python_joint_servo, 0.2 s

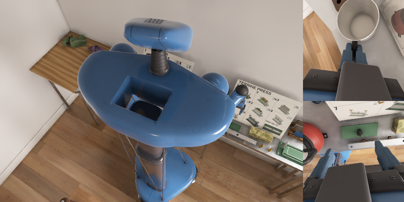R joints 23 1 113 0 -115 -23, 400 -353 173, 0 0 -100, 0 -100 0, 94. L joints 6 -7 92 -35 -81 44, 391 373 48, 3 57 -82, 72 -58 -38, 11. Torso joints 800. Base. Camera -506 -278 1549, 45 28 -85, 44 -89 -6
right.servo_j([0.404, 0.019, 1.980, 0.000, -1.999, -0.405])
right.gripper.move(0.094)
left.servo_j([0.098, -0.120, 1.605, -0.608, -1.417, 0.774])
left.gripper.move(0.011)
torso.move(0.800)
base.move(0.000, 0.000, 0.000)

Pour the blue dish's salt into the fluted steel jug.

right.servo_j([0.403, 0.019, 1.980, -0.001, -1.999, -0.404])
right.gripper.move(0.070)
left.servo_j([0.099, -0.119, 1.600, -0.608, -1.413, 0.776])
left.gripper.move(0.051)
